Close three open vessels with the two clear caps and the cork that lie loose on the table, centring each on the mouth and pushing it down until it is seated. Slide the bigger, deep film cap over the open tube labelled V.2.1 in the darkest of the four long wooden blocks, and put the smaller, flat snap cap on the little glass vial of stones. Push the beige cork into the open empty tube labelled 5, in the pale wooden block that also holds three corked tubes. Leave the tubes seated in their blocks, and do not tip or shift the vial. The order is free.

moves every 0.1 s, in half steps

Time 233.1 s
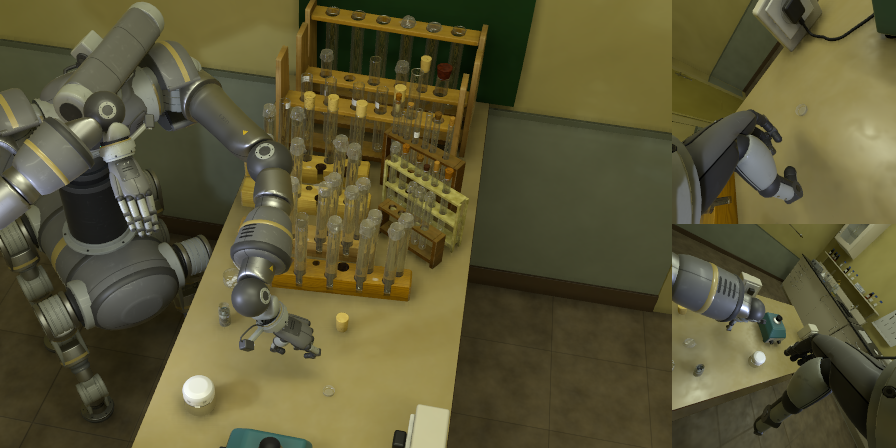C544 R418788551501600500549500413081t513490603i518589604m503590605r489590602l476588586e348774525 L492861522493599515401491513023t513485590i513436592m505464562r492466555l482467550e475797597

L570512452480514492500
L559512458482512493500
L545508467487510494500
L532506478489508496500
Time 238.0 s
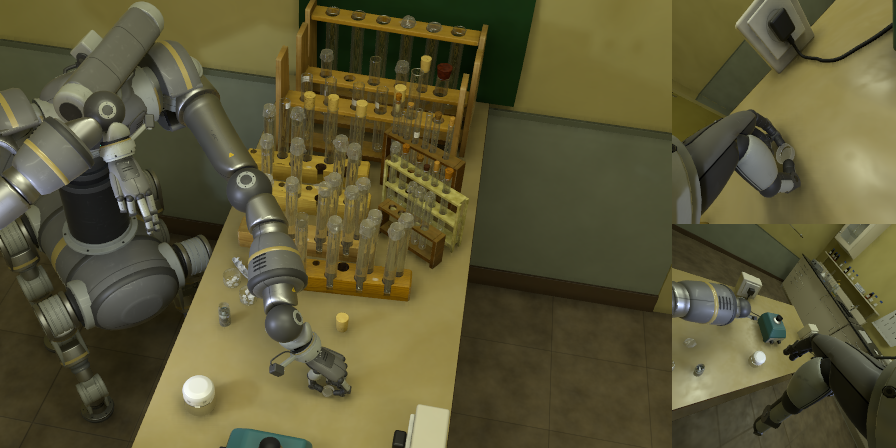C544 R418788551501600500549500413081t513489603i520589604m505590605r491534556l482533551e348774525 L507875511500600500403500525010t514478591i515446592m505464555r492466550l482466545e465810591

L500494500
L500488500m500499499r500499499l500499499
L500482500
L502480500
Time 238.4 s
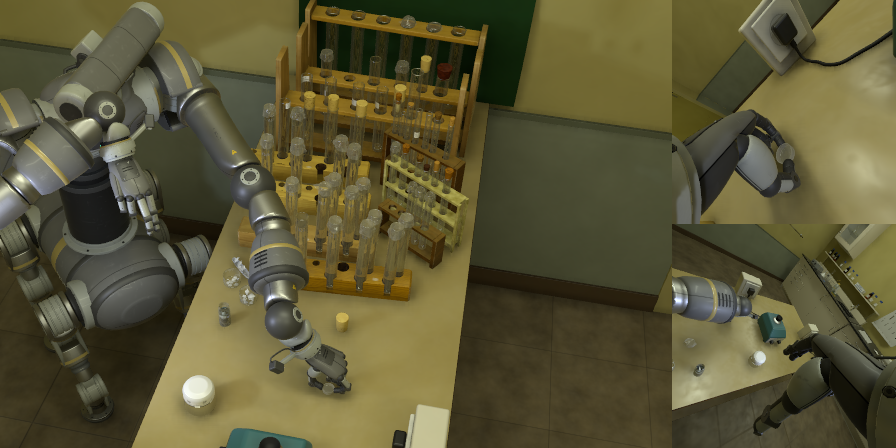C544 R418788551501600500549500413081t513489603i520589604m505590605r491534556l482533551e348774525 L507872511500600500403500525011t514477590i515446592m505463554r492465549l482466544e467809592

L500482500
L500488500
L500494500
hold
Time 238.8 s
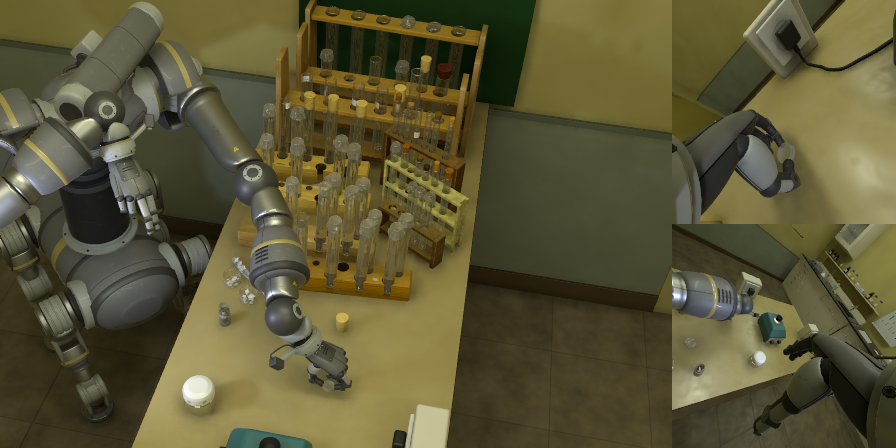C544 R418788551501600500549500413081t513489603i520589604m505590605r491534556l482533551e348774525 L507870511500600500403500525011t514477590i515446592m505463554r492465549l482465544e468807593

hold
hold
L489500508e520484510
L475500517t500499499r500499500
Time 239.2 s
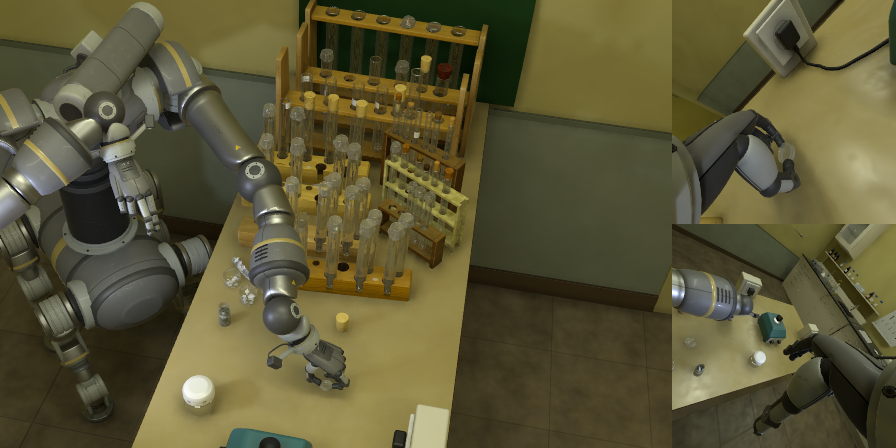C544 R418788550501600500549500413081t513489603i520589604m505590605r491534556l482533551e348774525 L506870512500600500403500525011t514477590i515446592m505463554r492465549l482465544e470806593

L460500528i500504498m500500501l500500501
L449500534r500500501
L440498540t499500499m500500502
L437498542500500500500l500501501
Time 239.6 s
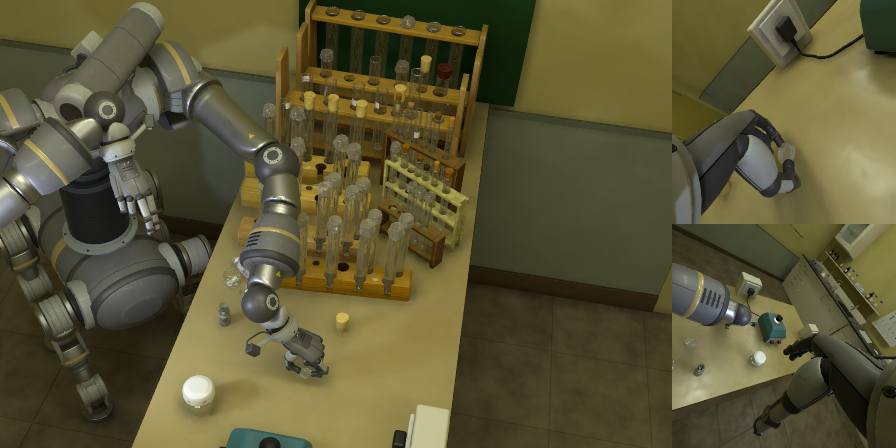C544 R419788551501600500549500413081t513489603i520589604m505590605r491534556l482533551e348774525 L494869519500600500403500525011t514478590i515446591m505463555r492465549l482466545e479801600

L438500540m500501502r500500501e522482520
L443500535t500499500i501503499
L456500527l501500501
L471500520m500500501r500500501
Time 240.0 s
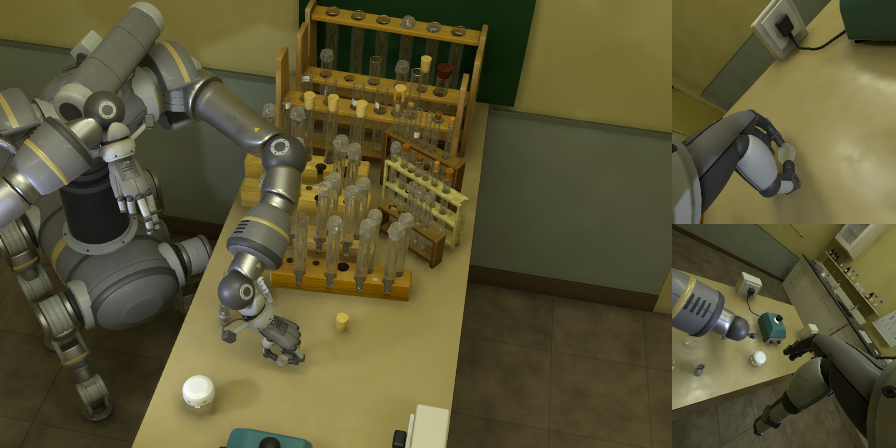C544 R418788551501600500549500413081t513489603i520589604m505590605r491534556l482533551e348774525 L483869526500600500403500525011t514478591i515446591m505464557r492465550l482466546e483798604

L488500510
L496500503
hold
hold
R504508489505500495500t500502501i500496501m500498500e483504497 L500488502499496506500
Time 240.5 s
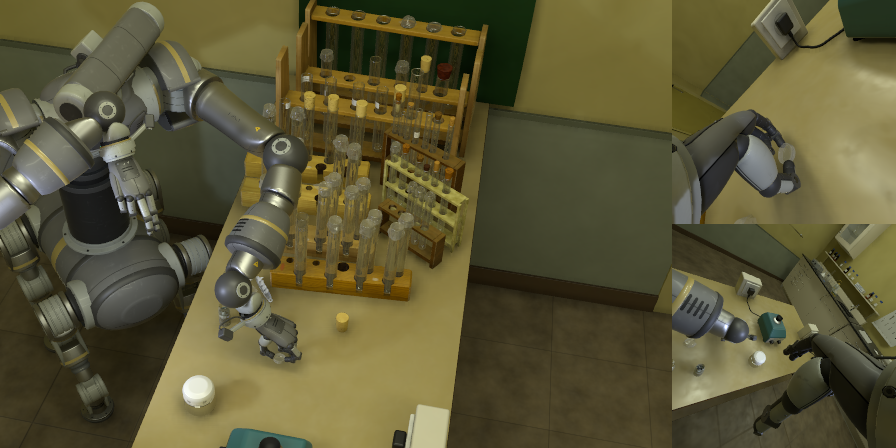C544 R418788551501600500549500413081t513489603i520589604m505590605r491534556l482533551e348774525 L482869527500600500403500525011t514478591i515446591m505463558r492465551l482466546e483798605

R510514478510498488500t500505501i500492501m500495500e468516494 L501472506499492514500
R514522467517498481500t500508501i500490501m500492500 L501456508496486521500
R521528459520498476500t500510501i500489500m500490500 L501448508495482525500
R522532455522498476500t500510500i500490500m500489500 L500452508497482529500e516478521
